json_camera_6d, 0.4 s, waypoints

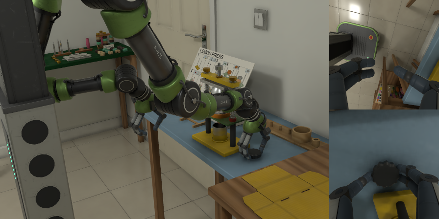R 330 157 1476, 6 93 37, -88 22 -42, 47, tips 0 -31 144, 12 33 147, -12 34 146. L -55 85 1453, 6 93 37, 82 -26 52, 34, tips 0 27 130, 12 -25 131, -12 -25 131. Base. Camera 732, -7 -93 -37
{"right": {"position": [0.330, 0.157, 1.476], "rotation": [0.468, 0.297, -0.832, -0.882, 0.224, -0.415], "gripper": 0.047, "thumb": [0.000, -0.031, 0.144], "index": [0.012, 0.033, 0.147], "middle": [-0.012, 0.034, 0.146]}, "left": {"position": [-0.055, 0.085, 1.453], "rotation": [-0.575, -0.269, 0.772, 0.815, -0.264, 0.515], "gripper": 0.034, "thumb": [0.000, 0.027, 0.130], "index": [0.012, -0.025, 0.131], "middle": [-0.012, -0.025, 0.131]}, "base": [0.000, 0.000, 0.000]}

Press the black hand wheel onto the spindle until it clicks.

{"right": {"position": [0.328, 0.122, 1.462], "rotation": [0.468, 0.297, -0.832, -0.882, 0.225, -0.415], "gripper": 0.033, "thumb": [0.000, 0.009, 0.125], "index": [0.012, -0.003, 0.134], "middle": [-0.012, -0.003, 0.133]}, "left": {"position": [-0.055, 0.085, 1.453], "rotation": [-0.575, -0.269, 0.772, 0.815, -0.263, 0.516], "gripper": 0.034, "thumb": [0.000, 0.026, 0.130], "index": [0.012, -0.025, 0.130], "middle": [-0.012, -0.025, 0.131]}, "base": [0.000, 0.000, 0.000]}
